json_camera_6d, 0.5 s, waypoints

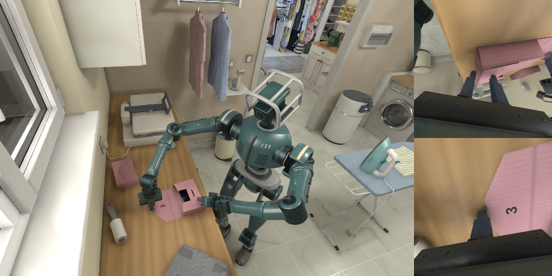R -292 369 1131, -8 79 61, 92 -18 35, 0. L -25 328 1153, -56 10 83, -83 -18 -54, 30. Base. Camera 1920, 7 -78 -62
{"right": {"position": [-0.292, 0.369, 1.131], "rotation": [-0.385, -0.588, 0.711, 0.919, -0.177, 0.351], "gripper": 0.000}, "left": {"position": [-0.025, 0.328, 1.153], "rotation": [-0.093, 0.980, -0.178, -0.826, -0.175, -0.535], "gripper": 0.030}, "base": [0.000, 0.000, 0.000]}

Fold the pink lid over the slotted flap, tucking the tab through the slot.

{"right": {"position": [-0.287, 0.356, 1.126], "rotation": [-0.385, -0.588, 0.711, 0.919, -0.178, 0.351], "gripper": 0.000}, "left": {"position": [-0.025, 0.334, 1.157], "rotation": [-0.081, 0.980, -0.183, -0.834, -0.168, -0.526], "gripper": 0.030}, "base": [0.000, 0.000, 0.001]}
